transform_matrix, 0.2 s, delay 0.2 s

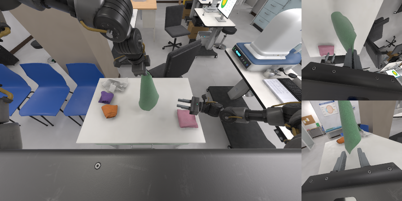R 463 -191 966, 31 94 -14, 95 -31 0, 34. L 520 28 1180, 33 -21 -92, 94 0 34, 3. Base. Camera 119 0 1543, 53 0 -85, 0 -100 0
right matrix: 0.045 0.951 0.307 0.463 0.136 -0.310 0.941 -0.191 0.990 0.000 -0.143 0.966; gripper: 0.034
left matrix: 0.072 0.941 0.331 0.520 0.979 -0.003 -0.206 0.028 -0.192 0.339 -0.921 1.180; gripper: 0.003
base: 0.000 0.000 0.000

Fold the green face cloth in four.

left matrix: 0.074 0.941 0.331 0.519 0.979 -0.004 -0.206 0.028 -0.192 0.340 -0.921 1.180; gripper: 0.000
